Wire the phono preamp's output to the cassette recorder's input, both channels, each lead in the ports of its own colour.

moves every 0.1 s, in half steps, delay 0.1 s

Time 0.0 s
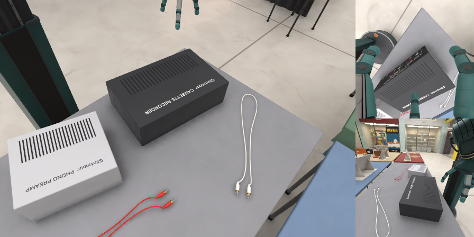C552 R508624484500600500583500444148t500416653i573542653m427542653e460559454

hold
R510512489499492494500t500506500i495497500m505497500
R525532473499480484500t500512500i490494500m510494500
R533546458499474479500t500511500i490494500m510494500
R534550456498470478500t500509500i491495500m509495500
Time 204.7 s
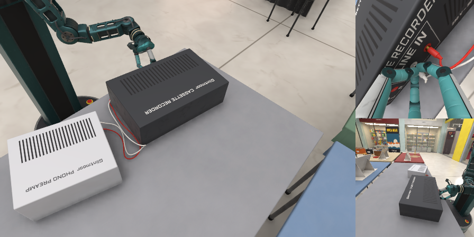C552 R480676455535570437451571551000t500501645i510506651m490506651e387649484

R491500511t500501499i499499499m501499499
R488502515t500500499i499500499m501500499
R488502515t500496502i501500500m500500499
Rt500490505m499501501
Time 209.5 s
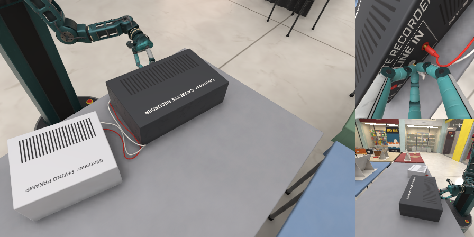C552 R479676456535569437451571551002t500495649i510506652m490506652e386650484

Rt500491503i504502500m496502500
R500500500i504502501
Rt500498501i503502501m496502501
R498498504
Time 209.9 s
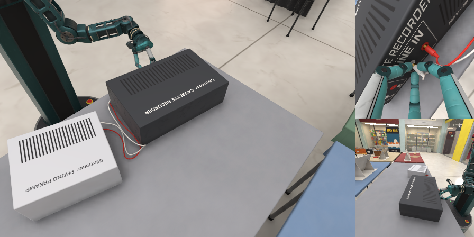C552 R479676456535570437451571551015t500485652i514508652m486508652e386650484

R494498506t500499500m499501500
R494500509t500499500
R496500508m501500500
hold
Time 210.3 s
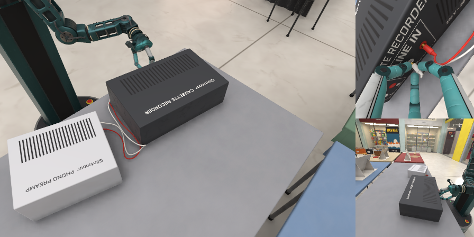C552 R477676458535570437451571551017t500484652i514508652m485509652e385650485

hold
R501504497
R502508496t500501499i499499499m501499499
R504506495t500501500i499500500m501500500
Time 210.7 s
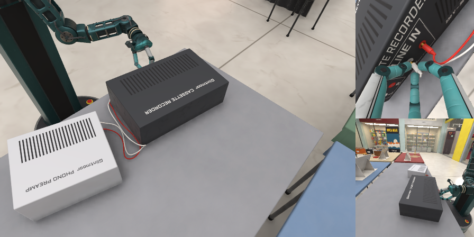C552 R477677458535570437451571551016t500484652i514508652m486508653e385650485

R506502494
hold
hold
hold
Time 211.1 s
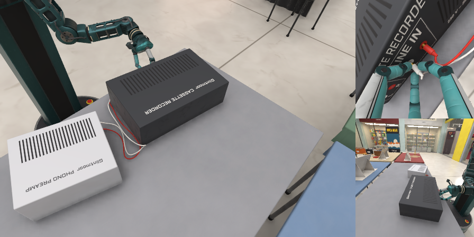C552 R478677457535570437451571551015t500485652i514508653m486508653e386650485

Rt500505500i495497500m505497500
hold
Rt500501500i498499499m502499499
Rt500501498i495497496m505497496
Rt500504497i491495494m509495494
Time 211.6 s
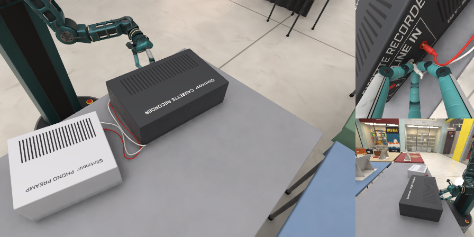C552 R478677457535570437451571551011t500488652i513507653m487507653e385650485

Rt500505497i490494494m510494494
Ri491495495
R500496500
hold
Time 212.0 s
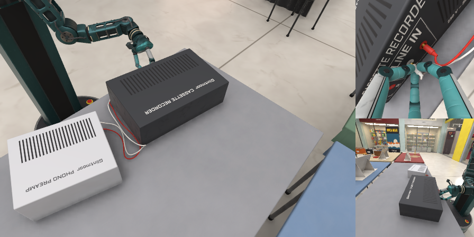C552 R478677457535570437451571551007t500492650i512507652m488507652e385650485

Ri491495495
Rm509495495
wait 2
Rt500508495i481489488m519489488
Rt500518488i469482475m531482475
Rt500522483i463479465m537479465
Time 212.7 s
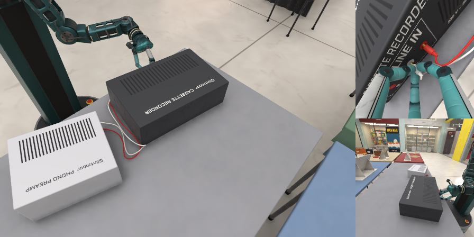C552 R478677457535570437451571551004t500496647i512507652m489507652e386650485

Rt500518487i463479465m537479465
R501500497t500513491i463479465
R501500494t500513490i464480466m535481467
R504500492t500513490
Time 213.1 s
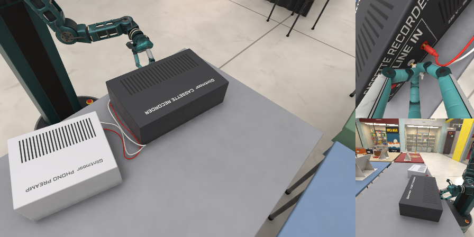C552 R478677457535570438451571551000t500502644i510506651m490506651e386650484

R505500489
R508500487
R509502484
R510502483
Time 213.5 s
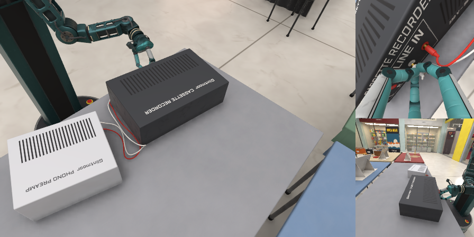C552 R479676456535570438450570551000t500502643i510506651m490506651e386650484

R510502483
hold
hold
R503500493t500509494i469483474m530483474
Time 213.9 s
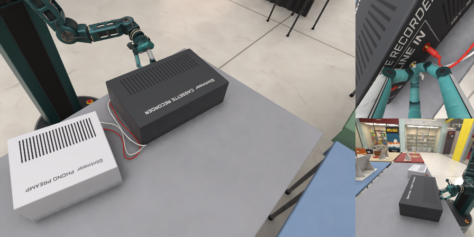C552 R479677455535570438450570551000t500502643i510506651m490506651e387649484

R501500497t500504498i475486482m524487482
R497502499t500500501i481489487m519490487
R497502502t500497502i484491490m516492490
Rt500496502i486492491m514493492
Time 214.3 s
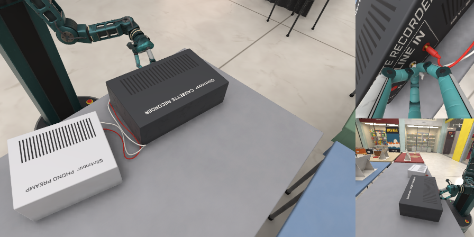C552 R479676456535570438451571551000t500501645i510506651m490506651e386649484

Rt500495503i488493493m512494493
Rt500495503i489494493m511494493
Rt500495503i490494494m510494494
Rt500495503i491495495m509495495
hold
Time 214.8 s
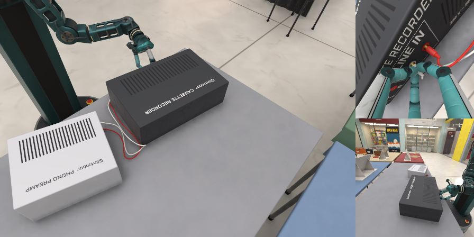C552 R479676456535569437451571551001t500498646i511506651m489506651e386649484

hold
Rt500498501i492495495m508495495
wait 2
Rt500498501i495497497m505497497
R497500502t500493503i500500499m500500499
R496494505t500490503i504502501m496502501
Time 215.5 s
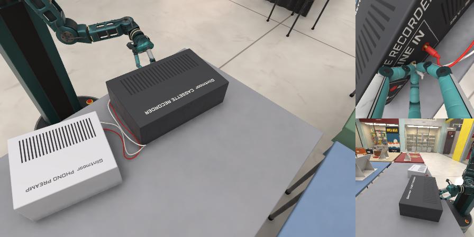C552 R479677456535569437451571551005t500492649i511506651m489506651e386649484

R492486510i504502501m496502501
R485470517t500495501i505503501m495503501
R482458524i503502501m497502501
R488470518i501501500m499501500
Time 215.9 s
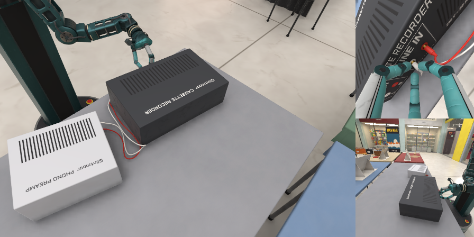C552 R477672458535570437451571551019t500483652i515509652m484509652e385650485

hold
hold
R502500499
R499494503t500497500i503502500m497501500
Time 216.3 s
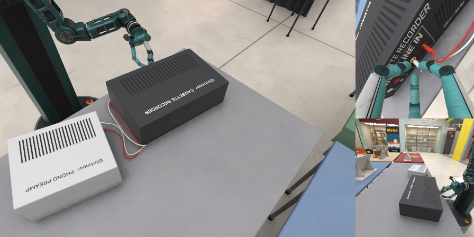C552 R476670460535570437451571551020t500482652i516509652m484509652e384650485

R488464518t500491500i507504500m493504500
R477434535499500498500t500487500i511506500m489506500
R472418541t500490500
R472414538t500495500
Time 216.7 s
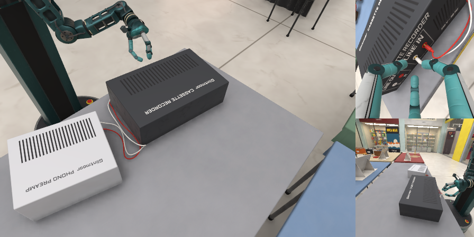C552 R473661465536569437451571550038t500472652i523514652m477514652e384650487

R475412534500502500500
R477418530
R485448520
hold
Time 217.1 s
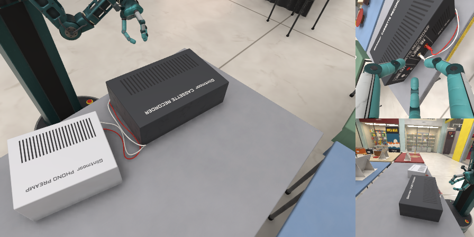C552 R467643472536569437452571551046t500469652i527516652m473516652e386648491

R500498500499500498500
hold
hold
hold
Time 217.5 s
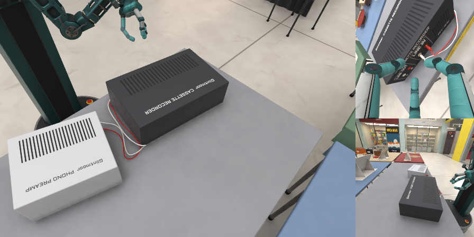C552 R467642472536569437452572551046t500469652i527516652m473516652e387648492

hold
hold
hold
hold
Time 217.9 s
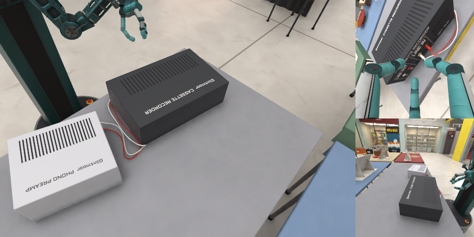C552 R467642472536569437452572551046t500469652i527516652m473516652e387648492

hold
hold
hold
hold
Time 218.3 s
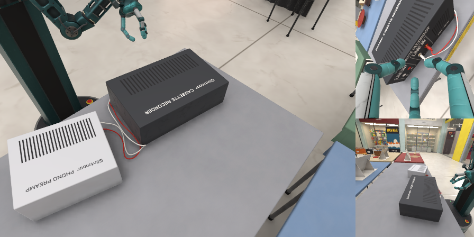C552 R467642472536569437452572551046t500469652i527516652m473516652e387648492

done
